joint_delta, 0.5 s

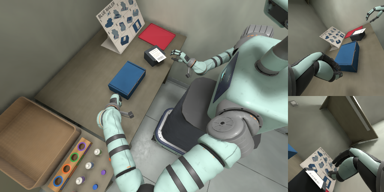R joints -12 46 -43 129 -66 -70 123, 358 -234 890, 86 -9 -50, 50 -5 87, 22, tips 12 22 104, 18 56 105, 4 56 105. L joints 45 75 -50 105 115 -43 -9, 478 225 923, -3 -26 -96, -67 72 -17, 3, tips 13 -32 104, 18 -47 105, 3 -47 105. Torso joints 261. Base. Camera 272 418 1574, 16 -40 -91, -89 -46 5

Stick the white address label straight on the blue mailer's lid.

R568453484337460517594501t500500500i500500500m500500500 L499499500499500500499501t500500500i500500500m500500500 B500500500
